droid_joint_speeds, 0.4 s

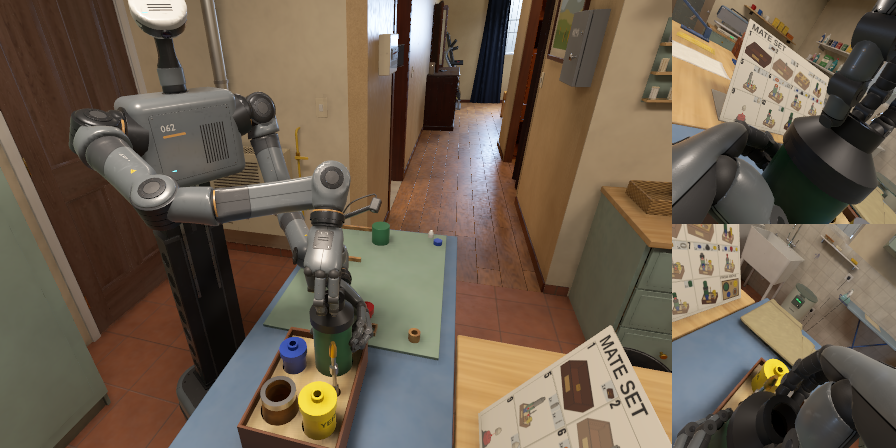R joints 69 11 -57 61 27 -104 105, 685 -22 219, 1 0 -100, 59 -81 0, 48, tips 15 14 123, 26 78 125, 6 79 125, -14 43 56. L joints 17 2 -22 79 24 -20 62, 681 -16 116, 32 -88 -35, -94 -34 0, 72, tips 17 -1 124, 28 -90 125, 6 -89 124, -13 -40 60. Torso joints 801. Base. Camera 1106 -379 663, -66 59 -46, 68 73 -4

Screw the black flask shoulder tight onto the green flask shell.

[-0.13, 0.25, -0.04, 0.41, -0.01, 0.21, -0.36, 0.31, 0.001, -0.022, 0.000, 0.003, 0.026, 0.000, 0.000, 0.028, 0.001, 0.000, -0.005, 0.012, 0.00, 0.00, 0.00, -0.01, 0.00, 0.01, 0.00, 0.40, 0.000, 0.000, 0.000, 0.000, 0.000, 0.000, 0.000, 0.000, 0.000, 0.000, -0.001, -0.002, 0.001, 0.000, 0.000, 0.002]
